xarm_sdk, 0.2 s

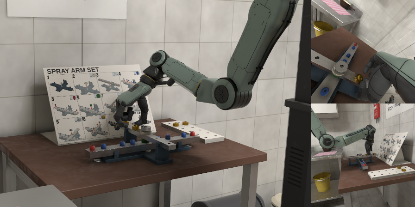R 573 199 76, 0 0 -100, 10 99 0, 15, tips 18 32 130, 23 78 130, 8 53 89, -14 48 80. Base. Camera -862 997 487, 83 -52 -19, -52 -85 3
arm.set_servo_cartesian([572.9, 198.8, 76.0, -179.9, 0.2, 174.0])
arm.set_gripper_position(109)
arm.move_thumb(17.7, 31.7, 129.6)
arm.move_index(23.2, 78.4, 130.3)
arm.move_middle(8.1, 52.6, 89.4)
arm.move_ring(-13.6, 48.4, 79.9)
base.move(0.0, 0.0, 0.0)

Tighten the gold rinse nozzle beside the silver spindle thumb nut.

arm.set_servo_cartesian([558.4, 201.9, 75.9, -179.9, 0.0, 174.0])
arm.set_gripper_position(101)
arm.move_thumb(23.7, 33.7, 127.6)
arm.move_index(22.5, 79.1, 130.6)
arm.move_middle(8.1, 52.5, 89.5)
base.move(-0.1, 0.0, 0.0)
